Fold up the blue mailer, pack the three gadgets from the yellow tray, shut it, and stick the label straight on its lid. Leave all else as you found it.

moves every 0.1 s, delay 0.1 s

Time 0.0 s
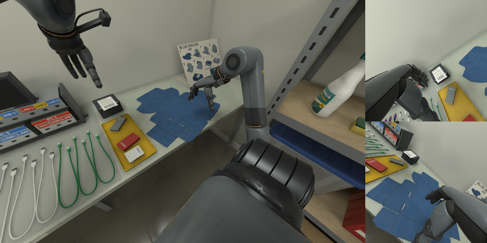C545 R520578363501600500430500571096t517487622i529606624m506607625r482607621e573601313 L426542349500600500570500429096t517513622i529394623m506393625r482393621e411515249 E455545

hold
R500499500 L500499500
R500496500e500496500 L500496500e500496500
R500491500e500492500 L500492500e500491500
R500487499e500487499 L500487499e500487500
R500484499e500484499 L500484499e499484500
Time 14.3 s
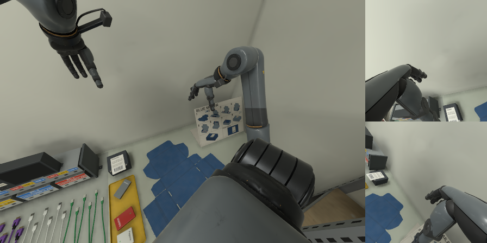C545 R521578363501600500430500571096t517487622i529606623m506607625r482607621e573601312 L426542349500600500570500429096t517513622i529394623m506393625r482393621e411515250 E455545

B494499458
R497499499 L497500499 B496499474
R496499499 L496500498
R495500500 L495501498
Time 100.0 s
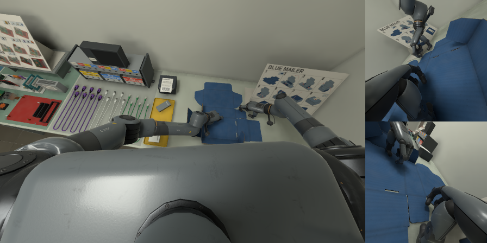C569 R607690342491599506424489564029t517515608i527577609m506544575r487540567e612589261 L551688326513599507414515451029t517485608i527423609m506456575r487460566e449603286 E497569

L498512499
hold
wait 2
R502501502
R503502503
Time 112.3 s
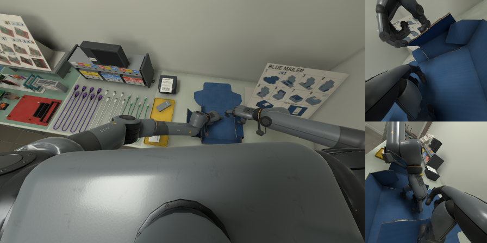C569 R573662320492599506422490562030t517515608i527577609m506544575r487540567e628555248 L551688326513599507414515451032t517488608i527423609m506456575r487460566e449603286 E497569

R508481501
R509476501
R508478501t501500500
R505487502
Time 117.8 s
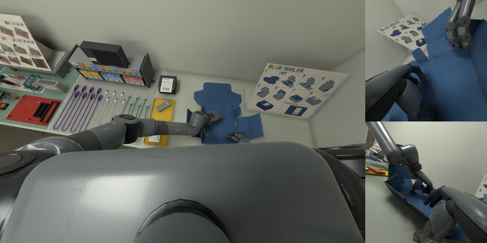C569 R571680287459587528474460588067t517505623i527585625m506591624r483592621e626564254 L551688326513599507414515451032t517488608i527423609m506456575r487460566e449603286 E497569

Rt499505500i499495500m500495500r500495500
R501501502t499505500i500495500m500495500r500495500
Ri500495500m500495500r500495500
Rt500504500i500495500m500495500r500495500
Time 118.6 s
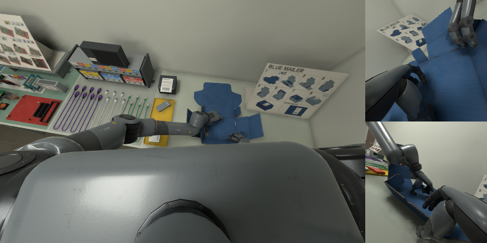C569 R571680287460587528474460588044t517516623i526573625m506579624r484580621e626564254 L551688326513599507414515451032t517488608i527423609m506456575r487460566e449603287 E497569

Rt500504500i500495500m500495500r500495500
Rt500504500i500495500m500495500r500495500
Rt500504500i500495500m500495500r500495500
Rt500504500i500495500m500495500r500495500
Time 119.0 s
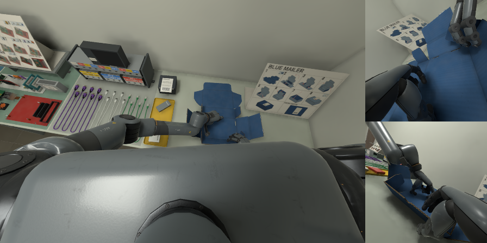C569 R571680287460587528474460588034t517520624i525567625m506573624r485574621e626564254 L551688326513599507414515451032t517488608i527423609m506456575r487460566e449603287 E497569

Rt500504500i500495500m500495500r500495500
Rt500504500i500495500m500495500r500495500
Rt500504500i500495500m500495500r500495500
Rt500504500i500495500m500495500r500495500
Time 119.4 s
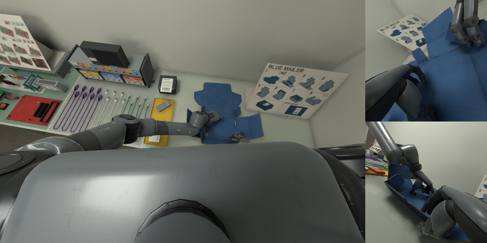C569 R571680287460587528474460588023t517525624i525561625m506567624r486568621e626564254 L551688326513599507414515451032t517488608i527423609m506456575r487460566e449603287 E497569

Rt500505500i500495500m500495500r500495500
Rt500505500i500495500m500495500r500495500
Rt500505500i500499500m500495500r500495500
Rt500505500m500495500r500495500
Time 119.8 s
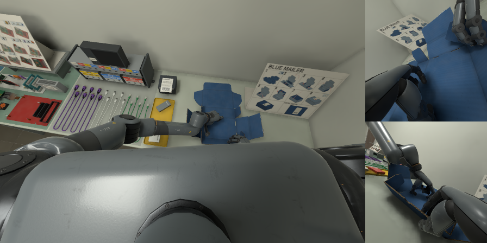C569 R571680287460587528474460588013t517530624i524556625m506561624r486562621e626564254 L551688326513599507414515451032t517488608i527423609m506456575r487460566e449603287 E497569

Rt500505500m500495500r500495500
Rt500499500m500495500r500495500
Rt500498500m500495500r500495500
Rt500504499i500496499m500500499r501493500
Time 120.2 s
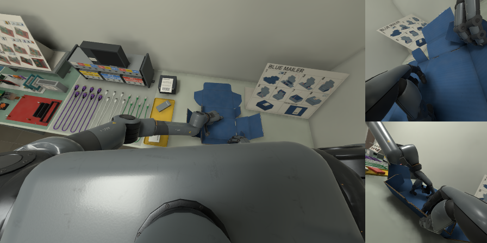C569 R571680287460587528474460588006t517534624i524557625m506555625r487556621e626564254 L551688326513599507414515451032t517488608i527423609m506456575r487460566e449603287 E497569

Rt501515496i499491497m500498498
Rt502523492i499487495m500496497r500497500
R501500503498500499500t503522492i499485494
R501497506492500498500i499484493m500494497r500499500
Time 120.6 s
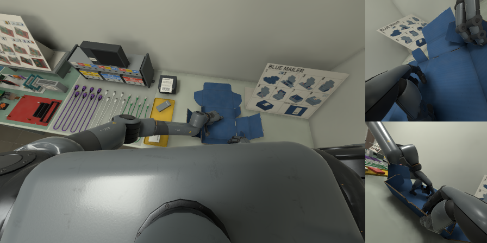C569 R571680287460587528474460588001t517538623i524556625m506554624r487550621e626564254 L551688326513599507414515451032t517488608i527423609m506456575r487460566e449603287 E497569

R501495510487500497500t502518493
R500495513485500496500
R500495514484500495500
R500496515484500495500
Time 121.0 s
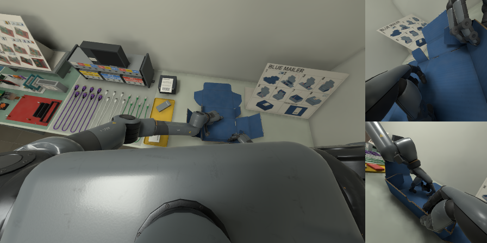C569 R571678290464592514473475593000t517538623i524555625m506552623r487549621e627557257 L551688326513599507414515451032t517488608i527423609m506456575r487460566e449603287 E497569

R500497516484499496500t502519492m500497499
R500498516484499496500
R500499517485499496500
R498500516486499497500
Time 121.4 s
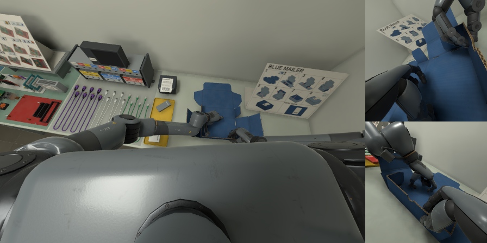C569 R572677295471595490472502596000t517538623i524555625m506551623r487549621e627549264 L551688326513599507414515451032t517488608i527423609m506456575r487460566e449603287 E497569

R498500514489500497500
R499499510t503521492i499486494m500500499
Rt504522491i499489495m500499499
hold
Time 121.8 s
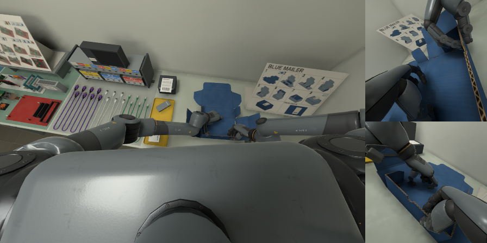C569 R571677298474594478473515595000t516535623i524552624m506549622r487549621e625547271 L551688326513599507414515451032t516488608i527423609m506456575r487460566e449603287 E497569

hold
R499500507
R499503507
R500505507
R500506507
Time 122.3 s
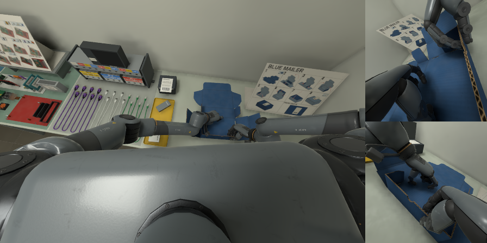C569 R571677298474594478473515595000t516535623i524552624m506549621r487549621e624548272 L551688326513599507414515451032t516488608i527423609m506456575r487460566e449603287 E497569

R500506507
R500505507 Lt504508499
hold
hold
Rt502524491i499492497 L494494505t505507499
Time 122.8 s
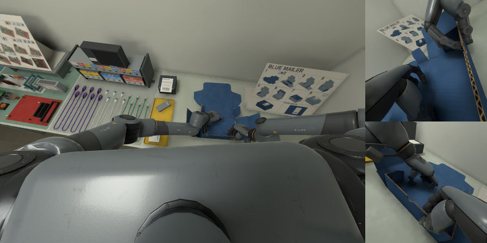C569 R572678298474594478472515595000t517535623i524551623m506549621r487549621e625548272 L551688327513599507414515451032t516487608i527423609m506456575r487460566e449603287 E497569

L489474508502498496500
L490455511t501501498
L488450509502498497500t497494498
L489451508501498498500t496493498
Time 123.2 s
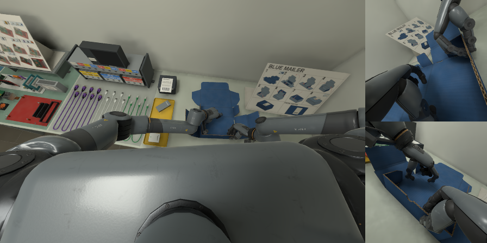C569 R571677298474594478472515595000t517537623i524553624m506549622r487549621e624548271 L547678328516598509416518449036t521492609i527423609m506456575r487460566e440600289 E497569

Rt502521491i499489495 L491457508e479477519
R500505501500499500500 L495475505e488483513
L498492502500500500500e496493505
R500505501
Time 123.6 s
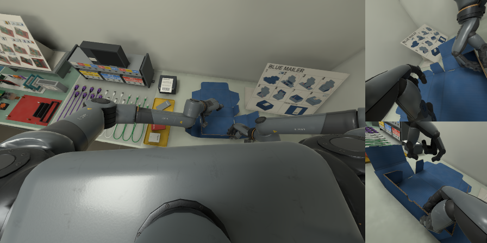C569 R571678299474594478472515595000t517537623i524553624m506550622r487549621e624548272 L544660331517598510417520448029t517485608i527423609m506456575r487460566e431592297 E497569

hold
hold
hold
L500502502
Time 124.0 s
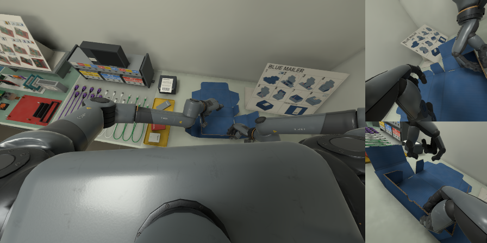C569 R571678299474594478472515595000t517537623i524553624m506550622r487549621e624548272 L543660331517598510417520448029t517485608i527423609m506456575r487460566e430592297 E497569

L500502502
Rt501521492i499489496m500498499 L500502502
hold
hold
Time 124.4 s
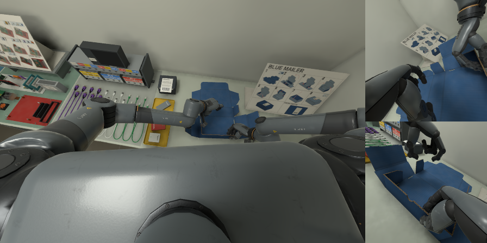C569 R571678299474594478472515595000t517537623i524553624m506550622r487549621e624548272 L543661331517598510417520448029t517485608i527423609m506456575r487460566e431592297 E497569

hold
Lt500500501i500499502
Lt500504507i500493510m500499511r500501505
Lt499513514i501482515m500485534r500497526
Lt500523513i502477512m500463546r498471550
Lt500524507m500442537r496443549
Li501492501m500456518r495442529
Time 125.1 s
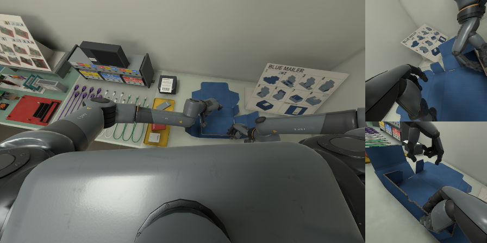C569 R571678299474594478472515595000t517537623i524553624m506550621r487549621e624548272 L543661331517598510417520448056t517497621i528405623m506445607r487458593e431592297 E497569

Lt500507499i500497500m500474503r497464508
Li500496499m500487499r498483498
Ri499490496m500497499 Lr499490498
hold
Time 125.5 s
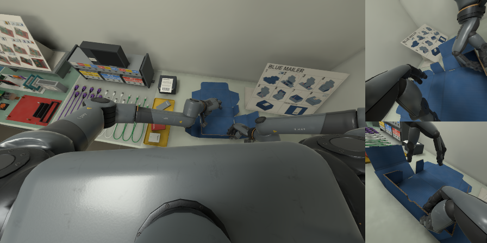C569 R571678299474594478472515595000t517537623i524553624m506550621r487549621e624548272 L543661331517598510417520448096t517513622i529396624m506398625r483401623e431592297 E497569

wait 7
Rt501521492m500497498
L500500501t500491502i499507502m500502500r500503500
L493498508498507501500t500489502i499510502m500505500r500505500
L485495517497516502500m500505500r500505500
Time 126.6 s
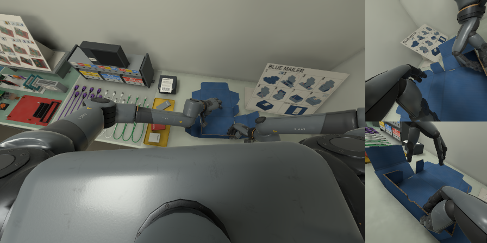C569 R571678299474594478472515595000t517537623i524553624m506549622r487549621e624548272 L543661331517598510417520448096t517512622i529395624m506393625r482394621e431592297 E497569

L479493523496521503500t500494500i500505500m500505500r500505500
L477493525495523503500t500496500i500503500m500505500r500505500
L476493527495524503500t500496500i500504500m500505500r501505500
R501504500 L476494527495523503500t500495500i500504500m500505500r500505500
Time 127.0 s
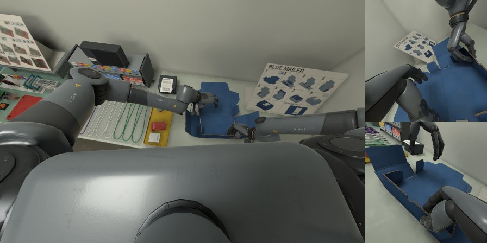C569 R571678299474594478472515595000t517537623i524553624m506549621r487549621e625548271 L536659338515599501405515473082t517501624i528404625m506400624r483401621e432569311 E497569

L481505524496518503500t500494500i500504500m500505500r501505500
R501505500i499491496m500496497 L488518518497512503500t500495500i500504500m500505500r501506500e533502499
L495527509498507502500t500495500i500504500m500505500r501506500e519527494
L500529504t500495500i500504500m500505500r500505500e509535491
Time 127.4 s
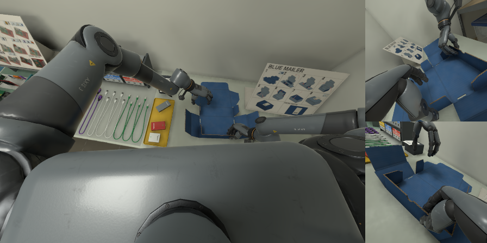C569 R571678299473594478472515595000t517537623i524553624m506549621r487549621e624548271 L527661348511599492401511499071t517495624i528409625m506406624r483407621e449554317 E497569

L503530502i500504500m500505500r500505500e506538488
L503529502t500496500i500504500m500505500r500505500e507537486
L502519502t500496500i500504500m500505500r500505500e505524490
L501508501i500504500m500505500r500505500
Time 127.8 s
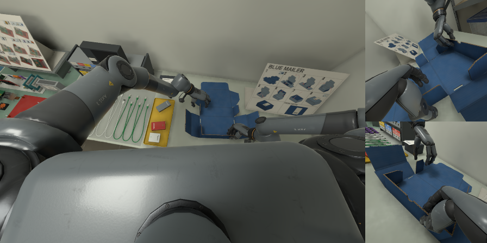C569 R571678299474594478472515595000t517537623i524553624m506550621r487549621e624548271 L528673349510599490400510501061t517490624i527414625m506412624r484414621e453569312 E497569

L500501501t500497500i500504500m500505500r500505500
Lt500497500i500504500m500505500r500505500
Lt500497500i500505500m500505500r500505500
Lt500497500i500505500m500505500r500505500
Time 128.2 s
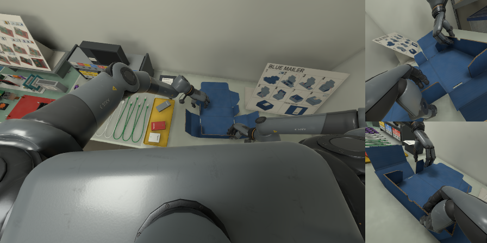C569 R571677299474594478472515595000t517537623i524553624m506550621r487549621e624548271 L528675349510599491401510501052t517486624i527419625m506418624r484420621e453571311 E497569

Lt500497500i500505500m500505500r500505500
Lt500496500i499505500m500505500r500505500
L500500500i499506500m500505500r500505500
Lt499496500i499506500m500505500r500505500
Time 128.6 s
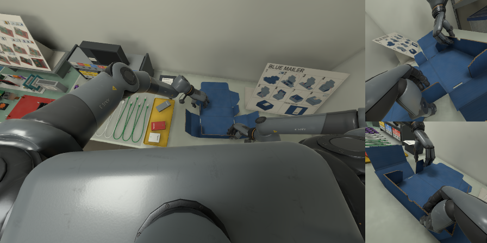C569 R571677299474594478472515595000t517537623i524553624m506550621r487549621e624548271 L528675349510599491401510501042t517483624i526425625m506424624r485425621e453571311 E497569

Rt500520492i499491497m500495497 Lt499496500i499506500m500505500r500505500
Lt500496500i499506500m500505500r500505500
Lt500496500i499506500m500505500r500505500
Lt500495500i499506500m500505500r500505500
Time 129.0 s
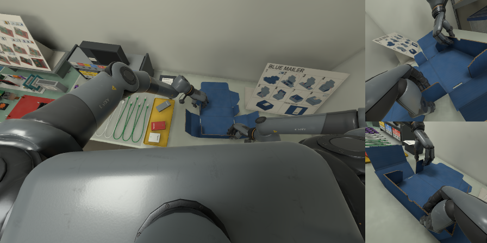C569 R571677299474594478472515595000t517537623i524553624m506550621r487549621e624548271 L528675349510599491401510501031t517478624i525432625m506430625r485432621e453571311 E497569

Lt500495500i499506500m500505500r500505500
Lt500495500i499507500m500505500r500505500
Lt500495500i499507500m500505500r500505500
Lt500495500i499507499m500505500r500505500
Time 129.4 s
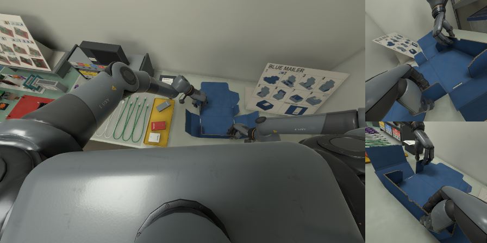C569 R571677299474594478472515595000t517537623i524553624m506550621r487549621e624548271 L528675349510599491401510501019t517473624i525439625m506436625r486438621e453571311 E497569

Lt500495500i499507499m500505500r500505500
Lt500495500m500505500r500505500
Lt500495500m500505500r500505500
Lt500495500m500505500r500505500
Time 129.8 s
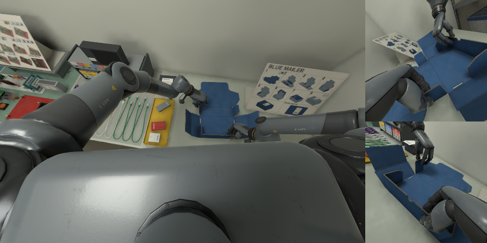C569 R571677299474594478472515595000t517537623i524553624m506550621r487549621e624548271 L528675349510599491401510501006t517467624i524447625m506442625r487443621e453571311 E497569

Lt500498500m500505500
Lt501492497i500505498m500501499r500505500
Lt502480492i499512495m500503497
Lt504470485i499518491m500506495
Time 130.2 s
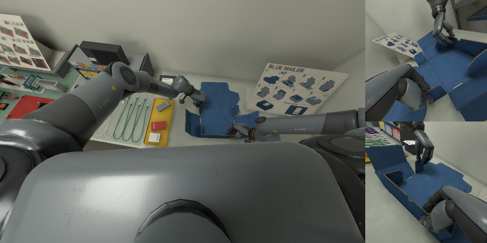C569 R571677299474594478472515595000t517537623i524553624m506550621r487549621e624548271 L528675349510599491401510501001t517465624i524448625m506447625r487449621e453571311 E497569

Lt504470486i498519491m500508496
Li498520490m500508496r500501500
hold
hold
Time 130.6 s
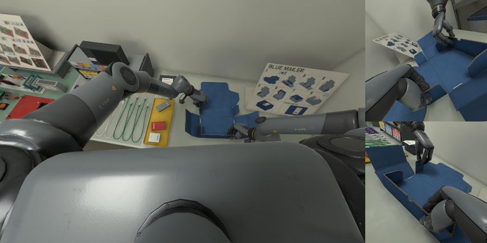C569 R571677299474594478472515595000t517537623i524553624m506550621r487549621e624548271 L528675349510599491401510501000t516461623i524448625m506447624r487451621e453571311 E497569

L499498496507500500500
L499496491514500500500
L500495488517501500500
L500495486518501500500
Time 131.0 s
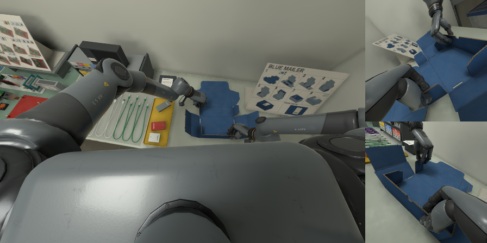C569 R571677298473594477472515595000t517537623i524553624m506550621r487549621e624548271 L528674348510599501401510501000t516461623i524448625m506447624r487452621e446569312 E497569

L500496485518501500500
L501497483518501500500
L501499482518501499500
L500501480519501499500
